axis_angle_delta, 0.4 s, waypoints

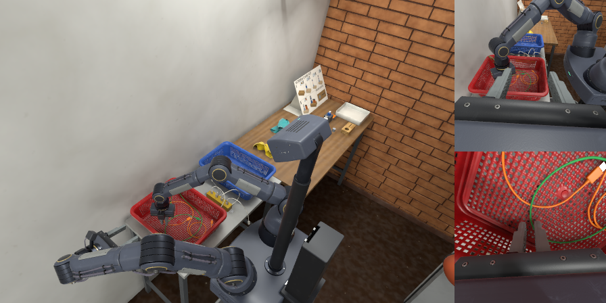R 537 129 859, 0 0 -100, -79 -61 0, 13. L 402 384 1173, 4 -97 -26, -100 -3 -3, 60. Base. Camera -246 674 2157, 46 -60 -66, -76 -65 6

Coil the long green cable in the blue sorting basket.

right position: 0.0 0.0 -4.1; rotation: 0.50 -0.84 -0.22 0.1
left position: 0.0 0.0 0.0
base: 0.0 0.0 0.0
